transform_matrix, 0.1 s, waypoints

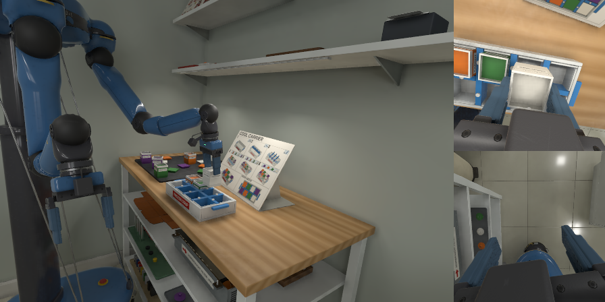R 309 -488 925, 20 -24 -95, -76 -65 0, 94. L 601 -49 948, 12 7 -99, 51 -86 0, 56. Base. Camera 563 -1026 1232, 9 97 -20, 99 -8 6
right matrix: 0.614 -0.764 0.197 0.309 -0.726 -0.645 -0.238 -0.488 0.309 0.003 -0.951 0.925; gripper: 0.094
left matrix: 0.852 0.511 0.116 0.601 0.506 -0.859 0.072 -0.049 0.136 -0.002 -0.991 0.948; gripper: 0.056
base: 0.000 0.000 0.000

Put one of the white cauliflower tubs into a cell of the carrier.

right matrix: 0.614 -0.764 0.198 0.309 -0.726 -0.645 -0.238 -0.488 0.310 0.003 -0.951 0.926
left matrix: 0.852 0.509 0.124 0.600 0.505 -0.861 0.063 -0.049 0.138 0.009 -0.990 0.929; gripper: 0.046
base: 0.000 0.000 -0.001
